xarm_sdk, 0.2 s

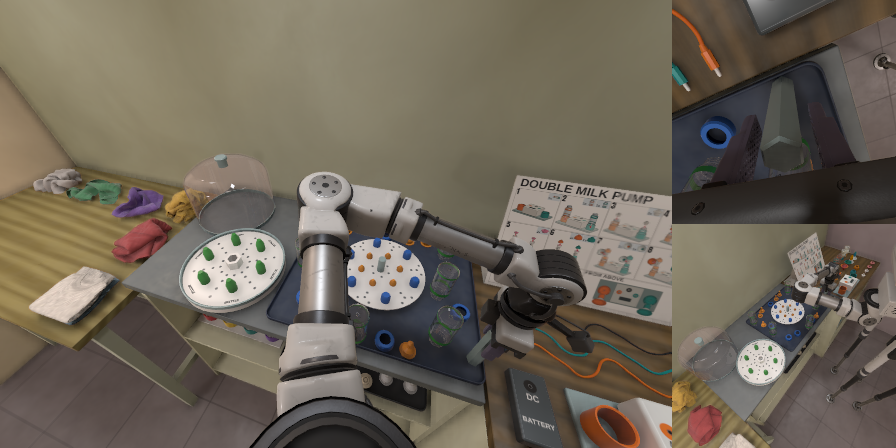R 468 -327 101, 0 0 -100, -87 49 0, 43. Base. Camera 254 -2 626, 75 -2 -66, -3 -100 0
arm.set_servo_cartesian([467.9, -326.9, 101.2, -180.0, 0.0, -119.4])
arm.set_gripper_position(336)
base.move(0.0, 0.0, 0.0)

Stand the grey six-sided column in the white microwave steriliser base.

arm.set_servo_cartesian([468.1, -326.8, 81.1, -179.9, 0.1, -125.1])
